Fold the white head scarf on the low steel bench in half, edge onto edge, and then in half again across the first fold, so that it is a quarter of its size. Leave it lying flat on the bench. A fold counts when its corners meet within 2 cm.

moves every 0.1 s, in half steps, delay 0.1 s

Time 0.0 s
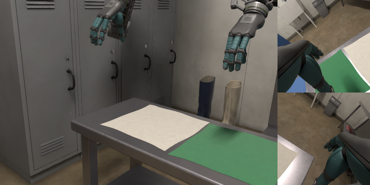C517 R476530495500600500436500423096t515488623i521606624m504606625r487607622e477528591 L570537444500600500564500577096t515512623i521394624m504394625r487393622e663490511

hold
Lm500502500
Li498500500m500519499r500511501
Li496500500m500544485r500542494
Li495500500m502555462r502563467
Lm502540457r503550448
Li498500500m502517470r502522457
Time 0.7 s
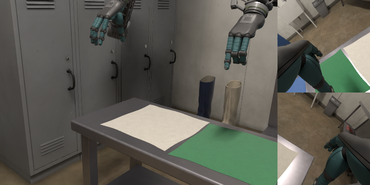C517 R476530495500600500436500423096t515488623i521606624m504606625r487607622e477528591 L570537444500600500564500577072t515512623i516396624m506455585r490460580e663490511

Lr501502478
Lm500501494r500500492
Lm500500495r500500496
Rm500498500
Ri498500500m500481499r500489501
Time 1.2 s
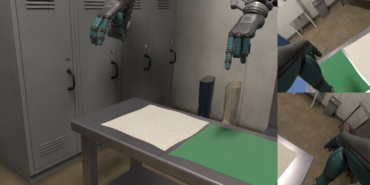C517 R476530495500600500436500423096t515488623i521606624m504606625r487607622e477528591 L570537444500600500564500577072t515512623i515394624m506457575r490460566e663490511

Ri496500500m500456485r500458494
Ri495500500m502445462r502437467
Rm502460457r503450448
Ri498500500m502483470r502479458
Rr501497480
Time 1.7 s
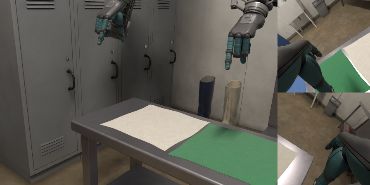C517 R476530495500600500436500423071t515488623i516605624m506544580r490540572e477528591 L570537444500600500564500577072t515512623i515394624m506457574r490460566e663490511

Rm500499494r500499493
Rt500501500i500499500m500500495r500500495 Lt500499500i500501500
R507508496t500512501i500489501e493498499 L489506501t500488501i500511501
R518520488t500515501i500487501e484494495 L473518501t500486501i500513501
R527534478t500515501i500485501e490494494 L455530502t500485501i500515501
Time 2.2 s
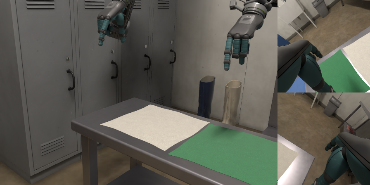C517 R478532494500600500436500423056t515498624i515595625m506543574r490540566e476527590 L568539444500600500564500577056t515502624i515405625m506457574r490460566e662490509

R533544473t500513500i500486500e508500493 L442538502t500487500i500514500
R541558470t500506500i500494500e521504493 L433548503t500497500i500503500
R545568470t501520499i501482499m500500498r500500498 L429556505t500486500i500513500m500500498r500500498
R544572469t500506500i500493500m500500499r500500499 L430562507t500495500i500504500m500499500r500499500
R541578470t501521497i501479497m500500498r500500498 L433568507m500500501
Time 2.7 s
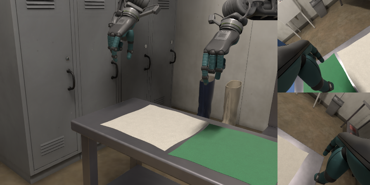C517 R488547486500600501436500423025t516519624i516574625m506543573r490540565e480528588 L551552445500600500564500577032t515486625i515422625m506456573r490460565e651499498

R537582475499502498500t499495500i499506500m500500501r500500501 L439572506501502502500t501490499i501510499m501500500r500499500
R531584478 L448572506t500501500i500499500m500500501r500501500
R527582483 L459570504r500501500
R520580487498500501500 L470570503
R515574490e508500498 L479566503
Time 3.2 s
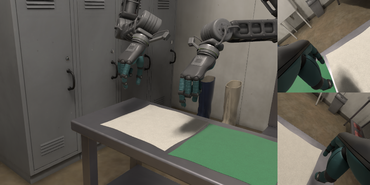C517 R497571480500600500435500424033t515514624i515580625m506543574r490540566e487529587 L538572446500600500565500576033t515487624i515420625m506456575r490460566e638513501

R510568492 L486558503
R504556495 L491548500m500500499
R503546498e496500497 L496538497
R502530499e489498497 L500524500
Re492498498 L501510502
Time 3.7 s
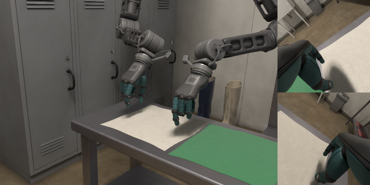C517 R498583479500600500435500424033t515514624i515580625m506543574r490540566e487529586 L536582446500600500565500576034t515487624i515420625m506456574r490460566e633517503

L500502500
hold
R500500500t500502500i500499500 Lt500499500i500501500
R498514501t500505500i500496500 L500514500500502500500t500494500i500505500
R498538501t501514499i501488499m500500498r500500498 L501534497499502498500t501482497i501518497m500500498r500499498
R500546500500502500500t501506500i501495500m501500500r500500499 L501540497t500491499i500508499m500501500r500500499
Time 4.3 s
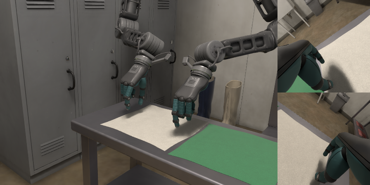C517 R497586479500600500435500424025t515520624i515575625m506543573r490540566e487528586 L536586446500600500565500576024t515480624i516427625m506456573r490460565e632518503

R500536500t500497500i500502500m500500501r500500501 L502532499t499503500i499496500m500500501r500500501
R502520499500500500500r500500501 L501520502
R502510499 L500510500t500507501
R498508501t500497500 L500506500i500498501
R499508503t501497501 L503506501
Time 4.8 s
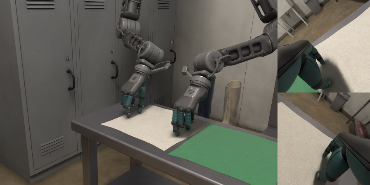C517 R497591479500600500435500424027t514518624i515577625m506543574r490540566e488528585 L536591446500600500565500576027t515483624i515424625m506456574r490460566e630519504

Rt501497501 L504508503i500498501
L502508503502500499500
Li500496500
R501508506502500499500
Rt502497500 L505508504i500495500
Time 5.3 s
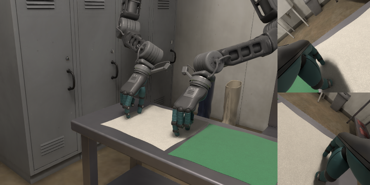C517 R497591478501600500435501424028t514517624i515577625m506543574r490540566e488528585 L536591445500600499566501575028t515484624i515425625m506456574r490460566e630519504

Li500495501
Lt500501500
Ri500501501 Li500495501
Li500495500
Li499495500
Rt501499501
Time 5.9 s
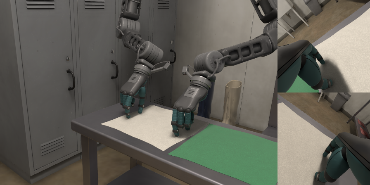C517 R497591479501600500435500424030t516515624i515577625m506543574r490540566e488528585 L536591445500600499566501575029t515483624i515423625m506456574r490460566e631519504

R498506505i500499500 Lt500499500i499497500
Rt500505500i500495500 L503506505500500500500t500495500i500503500
R500506504 L505504504i500504500
Rt499506500i500495500
Rt499505500i500494500 Lt500496500i500504500
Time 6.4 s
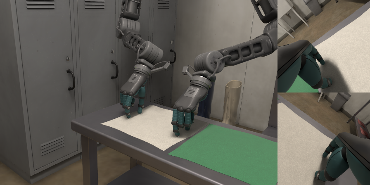C517 R497591478501600500435501424025t515519625i515575626m506543574r490540566e488528585 L536591446499600499566501575024t515480624i515425625m506456574r490460566e631519505

R501504506t500505500i500494500 L501506502t500496500i500504500
Rt500505500i500494500 Li500504500
R498506505t500505500i500493500 Lt500496500i500504500
Rt500505500i500493500 Li500504500
Rt500505499i501492499 L502504503t501496500i500504500
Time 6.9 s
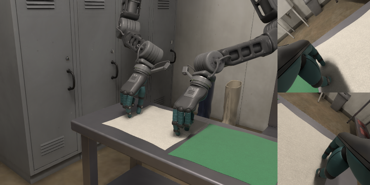C517 R497591478501600500435501424015t515526625i515569626m506543574r490540566e488528585 L536590445499600499566501575018t515476624i515430625m506456574r490460566e631519504

Rt500506499i501491499 Lt501496500i500504500
Rt500505500i501492500 L503506505t501496500i500504500
Ri500494500 Lt500496500i500505500
Rt500503500i501493499 Lt500496500i500505500
Rt500505500i501492499 Lt500496500i500505500
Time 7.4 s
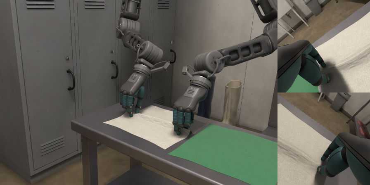C517 R497591479501600500435501424004t515532625i516559626m506543574r490540566e488528585 L536590445499600499566501575009t515471624i515437625m506456574r490460566e631519505

Rt500506500 Lt500496500i500505500
Rt500506500i501494500 Lt500495500i500505500
Rt500504499i500496499 L504506503t500495500i501505500
Rt500509497i501491497m500500499 Lt500495500i501505500
R500506504t501516495i502485495m500500497r500500497 Lt500495500i501505500
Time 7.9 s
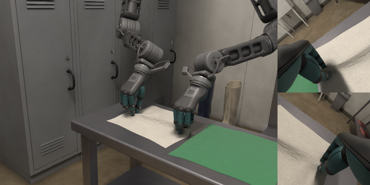C517 R497591479501600500435501424000t515535625i517551625m506543574r490540566e488528585 L536590445499600499566501575000t515465625i516443626m506456574r490460566e631519505

R500504504t501518495i502486495 Lt500495500i501505500
Rt501518495m500500497r500500497 Lt500495500i501505500
Rt501518495m500500497r500500497 Lt500494500i501505499
Rm500500497 Lt500493499i501506498
R497506504i503485494m500500497r500500497 L502506503t500495498i500505498
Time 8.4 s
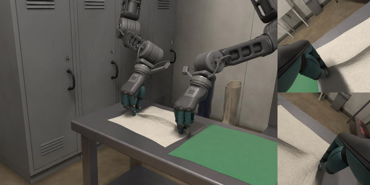C517 R498591479501600501435501424000t515538625i516552626m506544569r490540561e488528585 L536590445499600499566501575000t515461626i517447626m506456574r490460566e631519504

Rm500500497r500501497 Lt500489496i501510496m500500498r500500498
Rm500500497 L502504503t501484494i502515494m500500497r500500497
Rm500500497r500501498 L504504503t501481494i502516494m500500497r500500497
R500504504m500500497r500501498 Lm500500497r500500497
Rm500501498 Lm500500497r500500497
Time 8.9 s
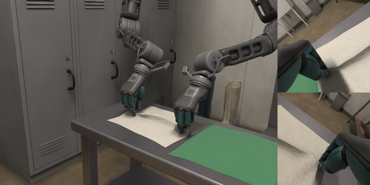C517 R497591479501600501435501424000t516538625i519552626m506544564r490542557e488528585 L536590446499600499566501575000t515461625i516448626m506456570r490460562e631519504

Rr500501499 Lm500500497r500500497
Rm500501499r500501499 Lm500500497r500500497
Rt500513496i499487495m500500501r500501500 Lm500500497r500499497
Rt499504498i498496498m500499505r500499504 Lm500500497r500499497
Rt500496499i498507499m500499509r500499505 Lm500500497
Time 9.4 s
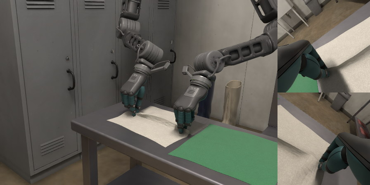C517 R498591479501600501435501424000t514538625i516553626m506544565r490542557e488528585 L536590446499600499566501575000t515461625i516448626m506456566r490459558e631519504

Rt501493500i499509500m500501507r500497507 Lm500500497r500499498
Rt501493500i499510499m500500503r500498507 Lm500499498
Rt501493500i499509500m500500502r500499505 Lr500498499
Ri499507500
Rt500493500m500500502
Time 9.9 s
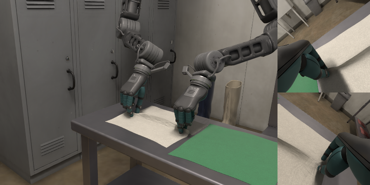C517 R497591479501600501435501424008t516531624i516563625m506544573r490540566e488528585 L536590446499600499566501575000t515461625i516448626m506455563r490457556e631519504

Rt500488500i499509500
Rt500488500i499510500
Rt500490500i499510500
R500500500t500492500i500509501
Rt500489500i500513501
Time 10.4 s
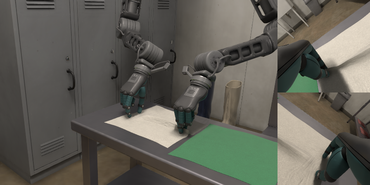C517 R497591479501600501435501424027t515517624i515573625m506544574r490540566e488528585 L536590446499600499566501575000t515461625i516447626m506455563r490457556e631519504

Rt500494500i500512500
Rt500501501i500509500
Rt500505501i500504500
Ri500501500
Rt500504500i500496500r500500499
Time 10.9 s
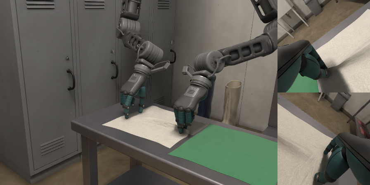C517 R497591479501600501435501424035t515515625i515585625m506544574r490540566e488528585 L536590446499600499566501575000t515461625i516447626m506455563r490457556e631519504

Rt500508499i500490500m500500498r500500497
Rt501511498i501487499m500500497
Rt501510498i501489499m500500497r500500497
R501502502m500500497r500500497
Rt499489501i499508501m500499503r500500503
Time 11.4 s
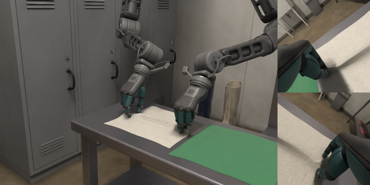C517 R497591479501600501435501424016t516526623i516571624m506544570r490540562e488528585 L536590446499600499566501575000t515461625i516447626m506455563r490457556e631519504

hold
R500502500i499510501
Ri499507500
hold
hold
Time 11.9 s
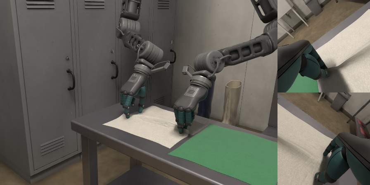C517 R497591479501600501435501424033t515514624i515582625m506543574r490540566e488528585 L536590446499600499566501575000t515461625i516447626m506455563r490457556e631519504

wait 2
Ri500501501
Rt500499501
R499502503
Ri500501500
hold
R500500500500500500500i501500500
R500494500t500500499
R501484502i500499499e487498498
R501476502i500498500e485496497
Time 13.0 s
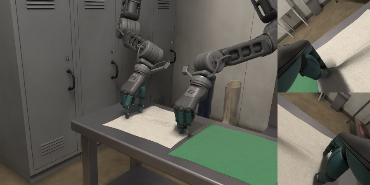C517 R497589479501600501435501424034t515513624i515582626m506543574r490540566e487528585 L536590446499600499566501575000t515461625i516447626m506455563r490457556e631519504

R500470500e488498500
R501478502i500499500
hold
hold
R500500500
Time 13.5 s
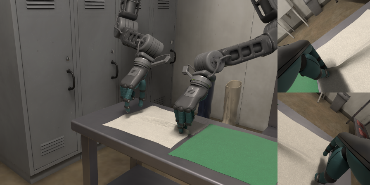C517 R497585479501600500435501424033t515513624i515580625m506543574r490540566e486528585 L536590446499600499566501575000t515461625i516447626m506455563r490457556e631519504

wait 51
Rt500505500i500495500
R503500501
R504500503i500495500
R506502503t500504500i500495500
R506504503i500495500
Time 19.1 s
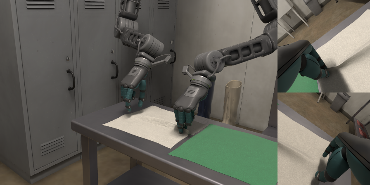C517 R498585479501600500435501424024t515519624i515573625m506543574r490540566e486528585 L536590446499600499566501575000t515461625i516447626m506455563r490457556e631519504

R504506503t500503500
R501510502t500503500
R500512500t500502500i500497499
R500512500t500506499i500493498m500500498r500500498
R500512500t500501500i500498500m500501500r501500500
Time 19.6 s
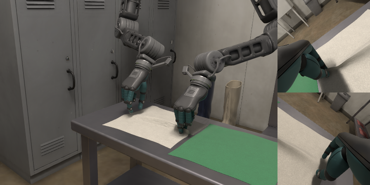C517 R498587480501600501435501424018t515523624i515568624m506543574r490540566e487528585 L536590446499600499566501575000t515461625i516447626m506455563r490457556e631519504

R501510502t500504500i500496500m500501499r500500499
R503508501t500500501i500501501m500500501r500500501
R501508502t500499501i500503501m500500501
R500508500
R500508500
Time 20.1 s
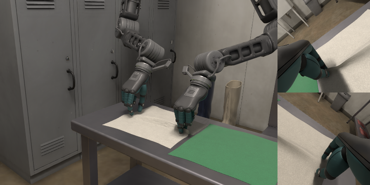C517 R498590480501600501435501424018t515524625i516569626m506543574r490540566e487528585 L536590446499600499566501575000t515461625i516447626m506455563r490457556e631519504

R500506500
R500506500
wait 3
R501504502t500500499i499501499
R501506502
R501506502
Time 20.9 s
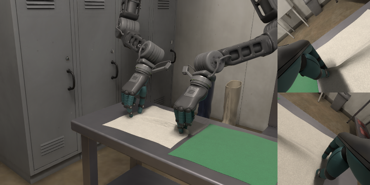C517 R499591479501600500435501424019t514523624i515570625m506544574r490540566e487528585 L536590446499600499566501575000t515461625i516447626m506455563r490457556e631519504

R501506502
Rt500502500i500499500
R501508502t501507499i501494499m500500498r500500498
Rt501511498i501490498m500500497r500500497
Rm500500497r500500497
R499506503m500500497r500500497
Rt500500501i500500501m500500497r500500497
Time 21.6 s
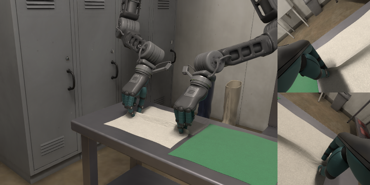C517 R499591479501600500435501424004t515533622i516561623m506544570r490540562e488528585 L536590446499600499566501575000t515461625i516447626m506455563r490457556e631519504

Rt500498501i500502501m500500497r500500497
Rt500496502i500504502m500500497r500501498
Rm500500499
R499506503502500499500t500501500i500499500m500500501r500501501
R500506504t501507498i501493498m500501500r500501500
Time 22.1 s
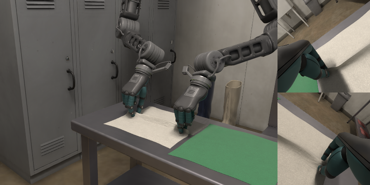C517 R499591479501600500435501424005t515533623i516562624m507544568r490541560e488528585 L536590446499600499566501575000t515461625i516447626m506455563r490457556e631519504

R500506504t501509498i501491498m500501498r500501498
Rm500500497
Rt500504499i500496499m500500497r500501497
Rt500504499i500497499
Ri500496499m500501498
